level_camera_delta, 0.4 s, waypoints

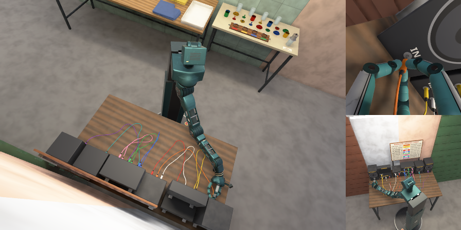R 420 1328 81, -36 29 -88, -86 -48 20, 9, tips 0 -12 151, 12 7 151, -10 6 151. Base. Camera 1374, 10 88 47, 99 -11 0

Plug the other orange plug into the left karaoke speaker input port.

R497500492500500500491t500517491i479488486m521488486
